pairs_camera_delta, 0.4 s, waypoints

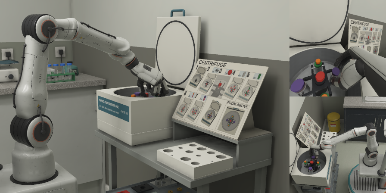R 37 3 1794, 6 85 53, 99 3 -15, 45, tips 21 32 177, 34 98 178, 9 98 178, -14 60 81, -32 58 74. Base. Camera 531, 0 -98 -19

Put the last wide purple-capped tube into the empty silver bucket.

position x=+0 y=-10 z=-2 grip=+1 thumb thumb_x=+0 thumb_y=+1 thumb_z=+0 index index_x=+0 index_y=+1 index_z=+0 middle middle_x=+0 middle_y=+1 middle_z=+0 ring ring_x=+0 ring_y=-5 ring_z=+10 little little_x=+1 little_y=-3 little_z=+9 | base forward=+0 left=+0 turn_left=+0.0
